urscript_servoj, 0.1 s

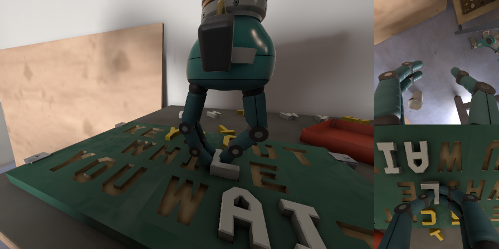R joints 115 33 -76 117 92 -87 17, 340 42 35, -1 0 -100, -2 100 0, 5, tips 0 -11 145, 12 11 146, -12 10 147. L joints 80 142 -76 98 -58 78 -139, 252 636 152, 0 0 -100, -43 -90 0, 56, tips 0 37 145, 12 -35 147, -12 -36 146. Torso joints 387. Base. Camera 184 31 132, 88 32 -34, 34 -94 0
servoj([2.0054, 0.5745, -1.3321, 2.0358, 1.5998, -1.5211, 0.3041]) # right
rq_move(245) # right
set_thumb([0.000, -0.011, 0.145]) # right
set_index([0.012, 0.011, 0.146]) # right
set_middle([-0.012, 0.010, 0.147]) # right
servoj([1.3995, 2.4835, -1.3311, 1.7161, -1.0050, 1.3590, -2.4263]) # left
rq_move(142) # left
set_thumb([0.000, 0.037, 0.145]) # left
set_index([0.012, -0.035, 0.147]) # left
set_middle([-0.012, -0.036, 0.146]) # left
set_torso([0.387])
set_base([0.000, 0.000, 0.0000])

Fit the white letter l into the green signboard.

servoj([2.0040, 0.5739, -1.3339, 2.0362, 1.5968, -1.5200, 0.3047]) # right
rq_move(255) # right
set_thumb([0.000, -0.008, 0.144]) # right
set_index([0.012, 0.009, 0.145]) # right
set_middle([-0.012, 0.007, 0.146]) # right
set_index([0.012, -0.036, 0.147]) # left
